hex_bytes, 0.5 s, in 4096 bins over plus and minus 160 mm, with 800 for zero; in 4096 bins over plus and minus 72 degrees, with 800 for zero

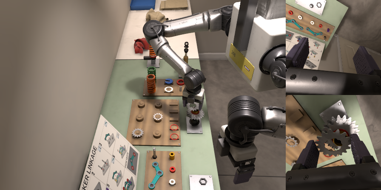R 197 903 982, 4 100 9, 91 0 -42, 68. L 203 607 424, 0 100 0, 19 0 -98, 94. Base. Camera 1040, -4 64 77, 100 6 0

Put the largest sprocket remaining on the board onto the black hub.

7C489888180A8027EC677800800800800800800000800800800
